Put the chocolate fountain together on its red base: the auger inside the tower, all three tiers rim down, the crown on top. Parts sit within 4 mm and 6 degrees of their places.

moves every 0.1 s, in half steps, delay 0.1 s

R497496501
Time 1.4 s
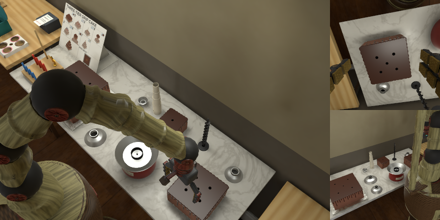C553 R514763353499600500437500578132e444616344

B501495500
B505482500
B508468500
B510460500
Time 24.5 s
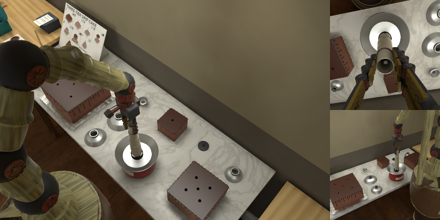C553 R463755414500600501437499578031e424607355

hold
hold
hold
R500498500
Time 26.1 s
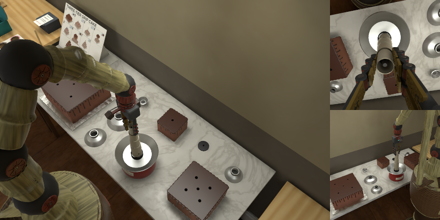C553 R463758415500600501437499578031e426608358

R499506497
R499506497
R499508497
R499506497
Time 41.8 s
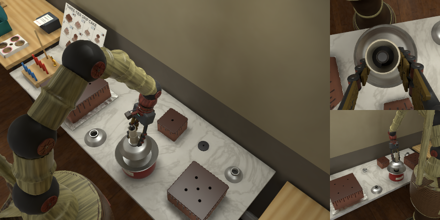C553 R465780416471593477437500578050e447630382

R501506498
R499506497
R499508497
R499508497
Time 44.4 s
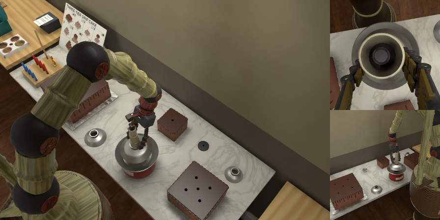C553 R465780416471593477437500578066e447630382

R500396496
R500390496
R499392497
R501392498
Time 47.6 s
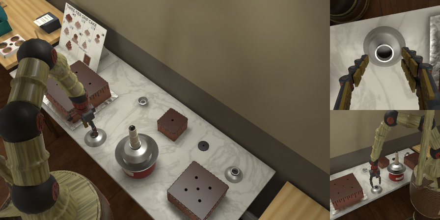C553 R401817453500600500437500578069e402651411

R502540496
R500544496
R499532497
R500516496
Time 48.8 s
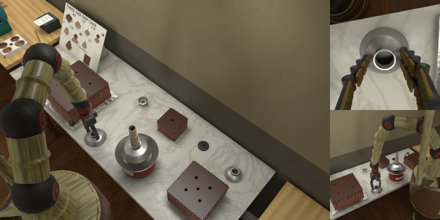C553 R401827453500600500437499578056e402659415

hold
hold
hold
hold
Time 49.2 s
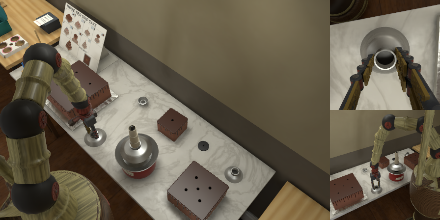C553 R401826453500600500437500578044e402659415

hold
hold
R501472498
R502442496
R504414496
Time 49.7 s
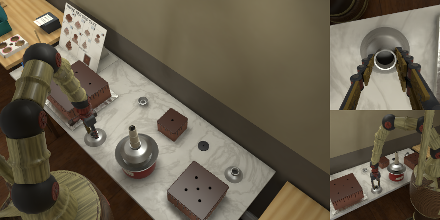C553 R401825453500600500437500578044e402657414

R506400492
R512390490
R515390487498500499500
R520392486
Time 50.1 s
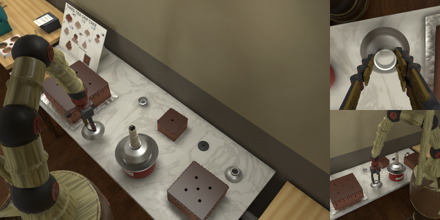C553 R403805452500600501437499578044e404641404

R527394482
R533396478
R537398474
R543400472
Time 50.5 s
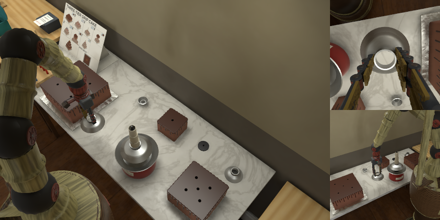C553 R409780448500600501437499578044e407622385

R547404468
R553408466
R559414462
R565418458
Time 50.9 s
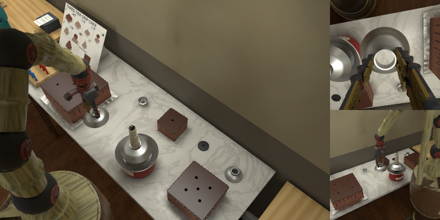C553 R418762442499600501437499578044e410613373

R569424454
R573430451
R577438449
R581448449
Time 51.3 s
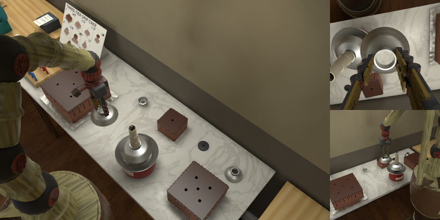C553 R433747433499600501437499578044e413606358

R585456446
R588468443
R587480445
R575494452
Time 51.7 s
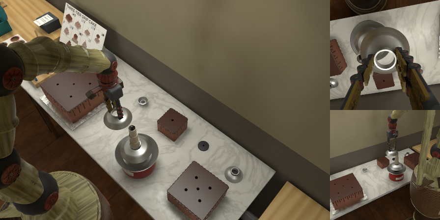C553 R453737421499600501437498578044e416602346

R556502463
R530504479
R509500491
hold
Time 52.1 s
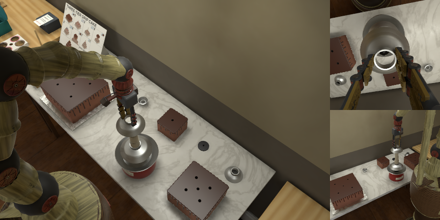C553 R463738415499600501437499578044e418603346

hold
hold
hold
R503496495
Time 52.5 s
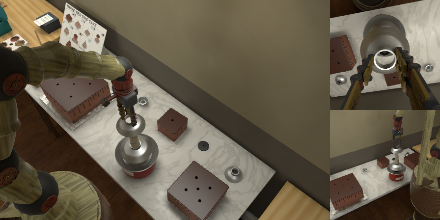C553 R463738415500600500437500578044e418603346

R503496495
hold
hold
R501516498
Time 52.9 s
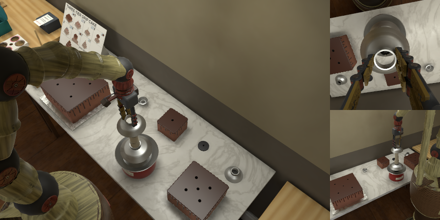C553 R463738414500600500437500578044e418603346

R501536498
R501558498e526514542
R501568498e530520548
R499568497494500495500e525526553
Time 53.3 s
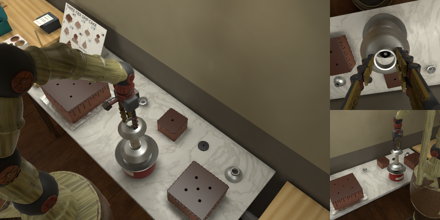C553 R463748415499600500437500578044e423606353

R497560496487500489500e517528555
R496544498490500488500e512522548
R496528500495500493500e509516536
R496512498e508512520
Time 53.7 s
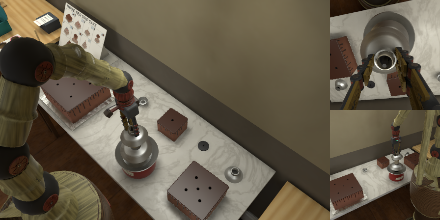C553 R463760415506600493437509577044e425610362

Re505506509
hold
R500496496
hold
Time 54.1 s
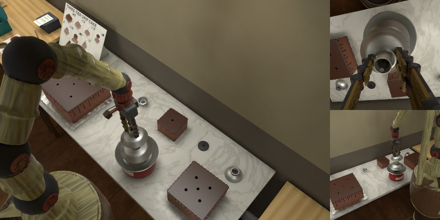C553 R463761415506600492437510577044e425610363

hold
R498496499
hold
hold
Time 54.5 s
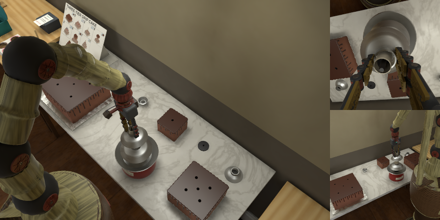C553 R463761415506600492437510577044e425610363

hold
R498500499
R496502500
R496502500
R498500499
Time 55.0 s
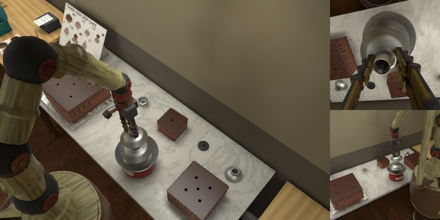C553 R462762416506600492437510577044e426611364

R503500495
R504498491
R505496489
R504496491
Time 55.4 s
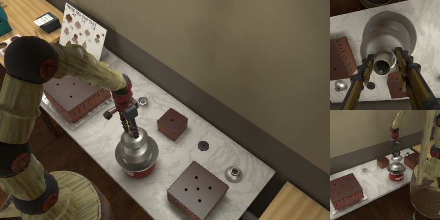C553 R463763415506600492437510577044e426611363

R502498492
R500500496
R499500497
R499502497503500504500
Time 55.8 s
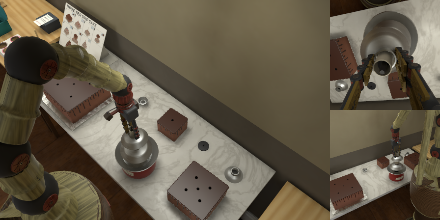C553 R463763415506600492437510577044e426611364

R499504497506500505500
R499504497510500507500
R499504497510500507500
R500504496508500506500
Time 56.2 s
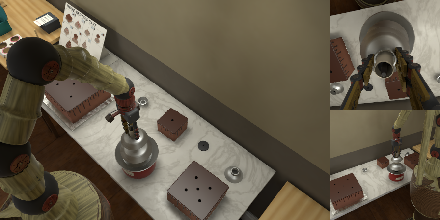C553 R463765415501600498437502578044e428611363

R501506498
R499508497
R499508497
R499506497
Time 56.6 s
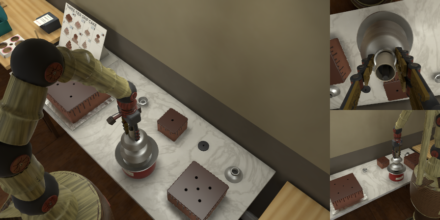C553 R463767415500600500437500578044e429612363

R499506497502500501500
R500506496
R500508496
R500508496
